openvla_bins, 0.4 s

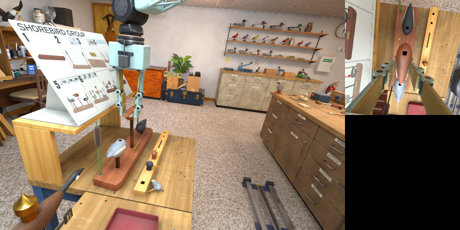R -165 -17 657, -11 92 38, 98 16 -11, 42. Camera 1254, 9 -92 -37

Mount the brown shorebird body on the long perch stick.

127 131 129 128 128 128 47
